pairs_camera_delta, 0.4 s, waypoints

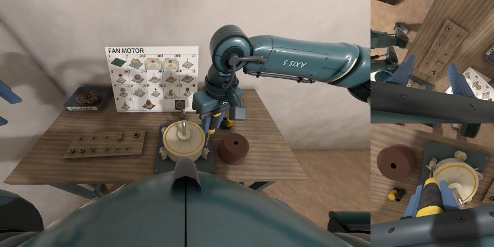R 76 6 387, 0 65 76, -90 33 -28, 29. L -389 -32 281, 0 63 77, -33 -73 60, 62. Base. Head 0 50. Camera 493, 0 -64 -77

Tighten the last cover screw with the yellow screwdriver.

R: position x=-1 y=+1 z=-1 rotation rx=-0.4 ry=-35.3 rz=-41.9 grip=-28 | L: position x=+0 y=+0 z=+0 | base forward=+0 left=+0 turn_left=+0.0 | head pan=+0.2 tilt=+0.0
